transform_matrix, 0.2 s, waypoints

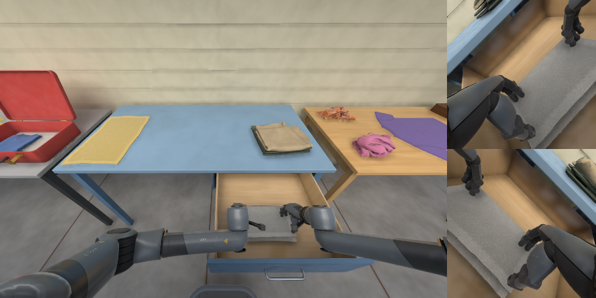R 408 -302 699, -18 -3 -98, 97 17 -18, 64, tips 17 6 123, 27 87 125, 6 87 125, -16 87 121. L 411 -79 696, -17 2 -99, -97 17 17, 64, tips 17 -6 124, 27 -87 125, 6 -87 125, -16 -87 121. Base. Head 0 43. Camera 133 0 1418, 73 0 -68, 0 -100 0
right matrix: -0.173 0.968 -0.179 0.408 0.985 0.171 -0.028 -0.302 0.004 -0.181 -0.983 0.699; gripper: 0.064; thumb: 0.017 0.006 0.123; index: 0.027 0.087 0.125; middle: 0.006 0.087 0.125; ring: -0.016 0.087 0.121
left matrix: -0.171 -0.970 -0.171 0.411 -0.985 0.171 0.019 -0.079 0.011 0.172 -0.985 0.696; gripper: 0.064; thumb: 0.017 -0.006 0.124; index: 0.027 -0.087 0.125; middle: 0.006 -0.087 0.125; ring: -0.016 -0.087 0.121
base: 0.000 0.000 0.000
head: 0.000 0.750

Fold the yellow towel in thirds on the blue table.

right matrix: -0.173 0.968 -0.184 0.408 0.985 0.171 -0.028 -0.302 0.005 -0.186 -0.983 0.699; thumb: 0.017 0.007 0.124; ring: -0.017 0.087 0.120
left matrix: -0.171 -0.969 -0.175 0.411 -0.985 0.171 0.019 -0.079 0.012 0.176 -0.984 0.697; thumb: 0.017 -0.007 0.124; middle: 0.006 -0.087 0.124; ring: -0.017 -0.088 0.121
